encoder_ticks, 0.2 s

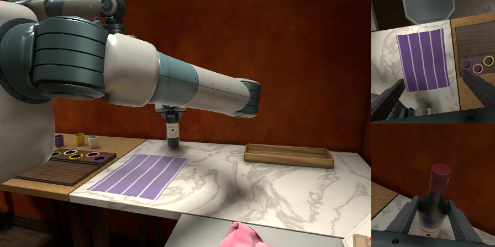R joints 72 35 -84 97 24 -48 -116, 826 -100 162, 82 29 -50, 34 -94 0, 61. L joints 113 13 -93 100 -67 89 -94, 522 -30 339, 0 0 -100, 0 100 0, 128. Torso joints 712. Base. Camera -255 -530 422, 92 31 -25, 31 -95 -4
2868,2443,1096,3153,2318,1496,724,61,3338,2196,993,3181,1282,3060,977,128,712,0,0,2048

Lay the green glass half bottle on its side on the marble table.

2855,2442,1096,3150,2302,1503,730,51,3338,2197,993,3182,1282,3060,978,128,712,0,0,2048
